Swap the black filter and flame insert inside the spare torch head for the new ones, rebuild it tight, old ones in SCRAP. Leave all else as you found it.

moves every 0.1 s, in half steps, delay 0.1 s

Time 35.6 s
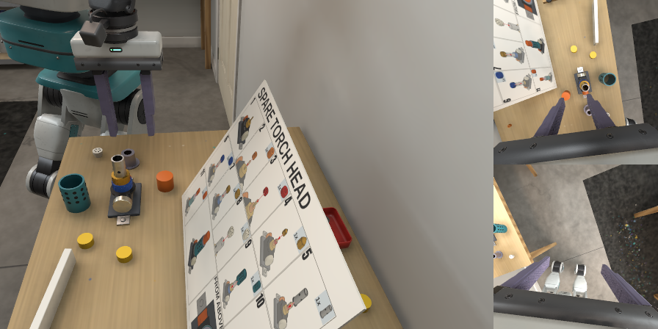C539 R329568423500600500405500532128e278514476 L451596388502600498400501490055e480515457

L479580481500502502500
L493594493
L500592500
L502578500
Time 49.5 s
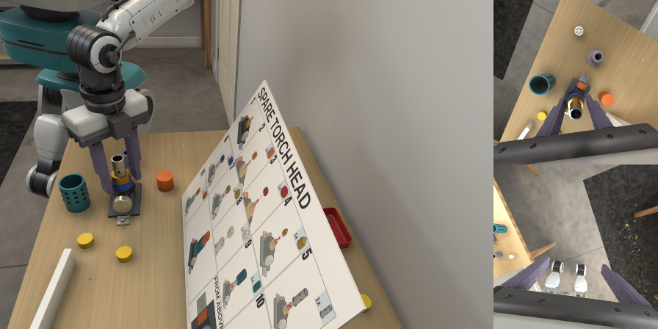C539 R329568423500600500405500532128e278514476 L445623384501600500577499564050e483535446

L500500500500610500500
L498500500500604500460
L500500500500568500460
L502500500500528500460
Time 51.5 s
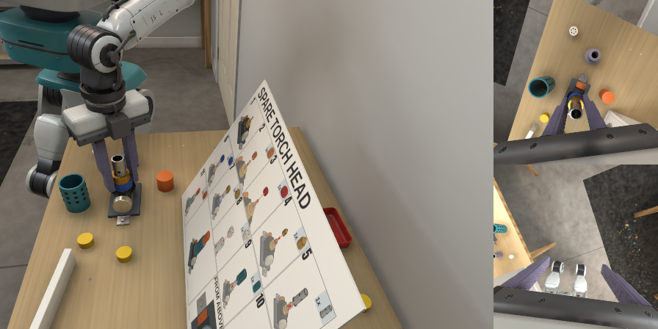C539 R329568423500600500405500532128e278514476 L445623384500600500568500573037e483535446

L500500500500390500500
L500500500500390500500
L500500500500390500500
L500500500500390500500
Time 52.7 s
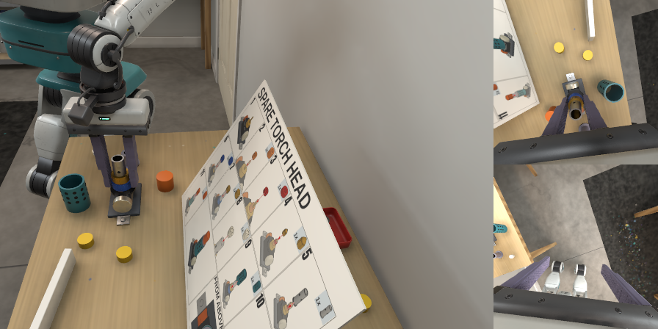C539 R330568423500600500405500532128e278514476 L445622384500600500401500484037e479528445

L500500502502390500500
L500500502500390500500
L500500500500390500500
L500500500500390500500
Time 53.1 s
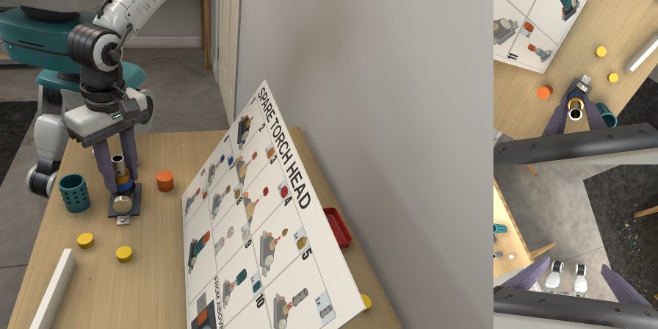C539 R329568423500600500405500532128e278514476 L445622384500600499437500422037e477524445

L500500500500390500500e478474496
L500500500500390500500
L500500500500390500500
L498500500500390500500
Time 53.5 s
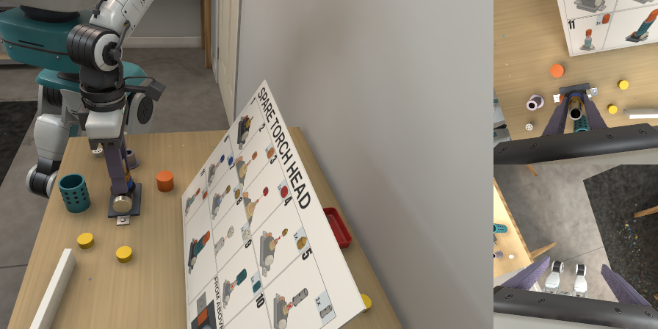C539 R329568423500600500405500532128e278514476 L445622384500600500525500403037e472519444

L500500500500396500513e469472494
L500500500500432500500
L500500500500472500500
hold
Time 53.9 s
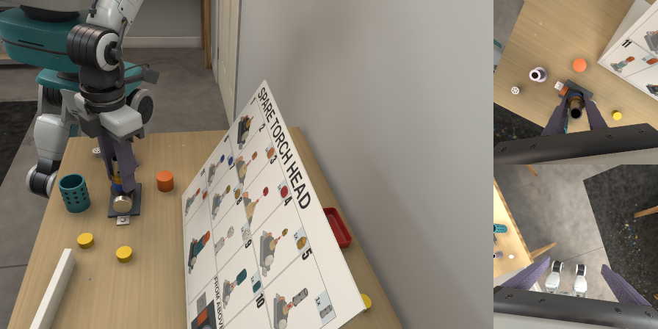C539 R329568423500600500405500532128e278514476 L445622384500600500576500435049e467513443

hold
hold
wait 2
L500500500500546500500
L500500500500592500500
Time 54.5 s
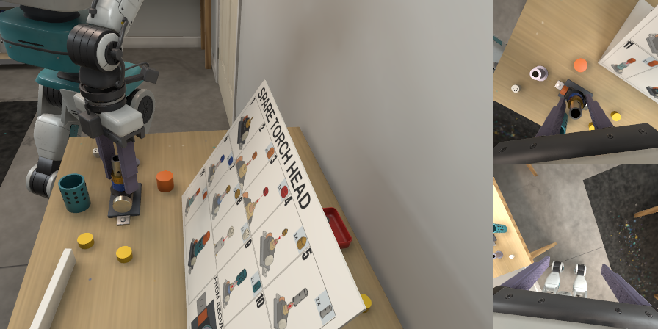C539 R329568423500600500405500532128e278514476 L445622384500600500577500436050e466513443

L500502500500608500500
L500502500500610500500
L500500500500610500500e522522504
L500500500500610500500
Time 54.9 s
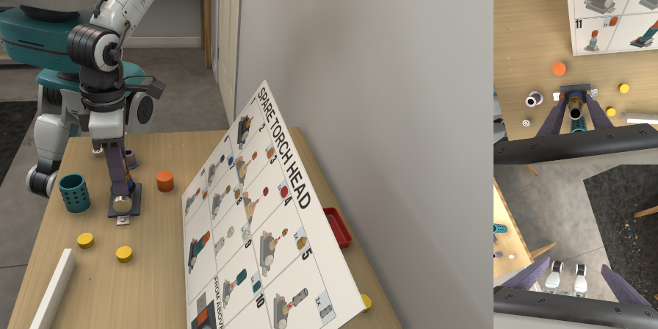C539 R330568423500600500405500532128e277514476 L445622384500600500523500403050e473519444

L500500500500610500500
L500500500500610500500
L500500500500610500500
L500500500500610500500
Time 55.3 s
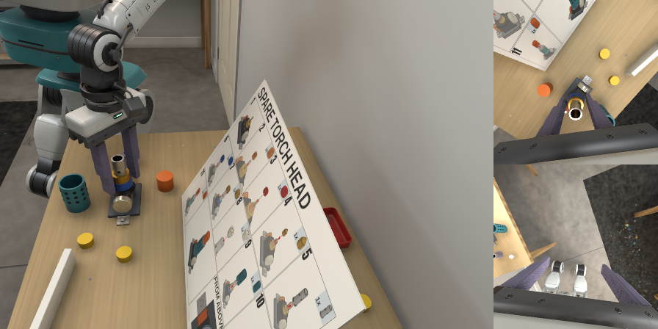C539 R329568423500600500405500532128e277514476 L445622384500600500435500424050e477524445

L500500500500610500500
L500500500500610498500
L500500500500610500500
L500500500500610500500
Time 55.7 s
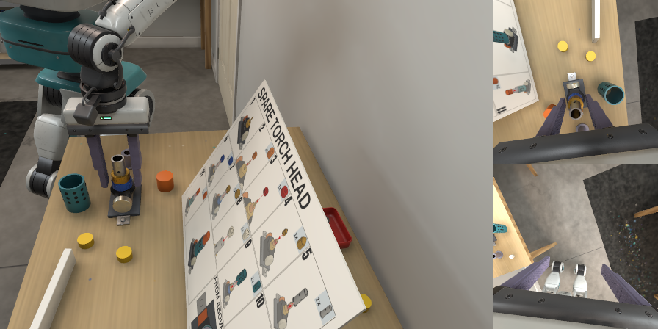C539 R329568423500600500405500532128e277514476 L445622384500600500400500497050e480528446

L500500500500610500500
L500500502500610500500
L500500500500610500500
L500502500500610500500
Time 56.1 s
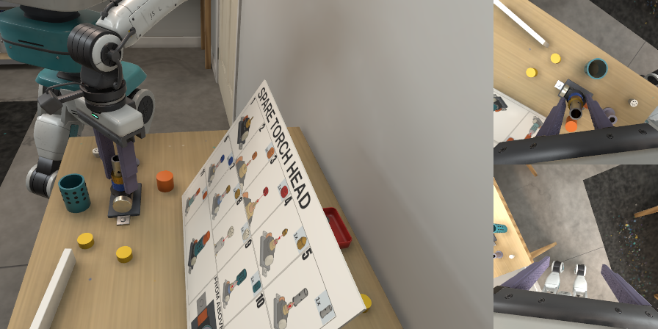C539 R329568423500600500405500532128e278514476 L445622384500600500430500572050e482532446

L500500500500610500500
L500500500500610500500
L500500500500610500500
L500500500498610500500
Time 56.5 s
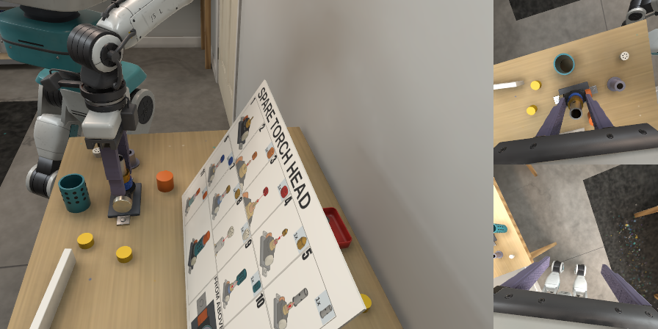C539 R329568423500600500405500532128e278514476 L445622384500600500506500600050e482534446

L500500500498610500500
L500500500500610500500
L500500498500610500500
L500500498500610500500
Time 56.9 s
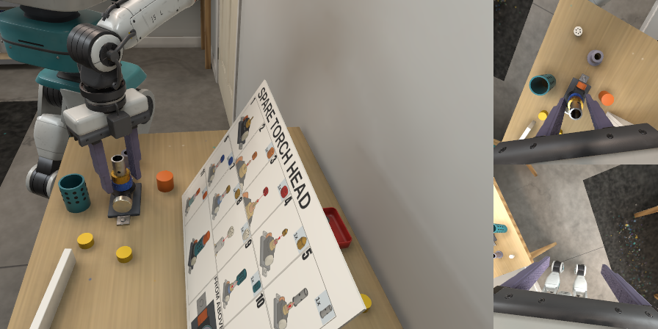C539 R329568423500600500405500532128e278514476 L445622384500600500578500563050e483535446

L500500500500610500500
L500500500500602500460
L500500502500566500460
L500500502500528500460
